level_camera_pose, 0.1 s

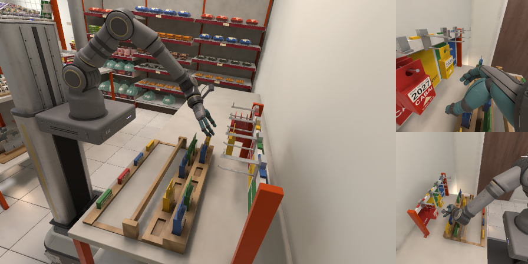R 96 341 654, 68 71 -16, -23 0 -97, 61, tips 13 2 105, 17 76 106, 3 76 105. Base. Camera 1313, 5 48 87, 99 -11 0
R524585413568571484477500403061t500500500i500500500m500500500 B500500500

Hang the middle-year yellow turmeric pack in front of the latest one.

R522592427568571484477500403062
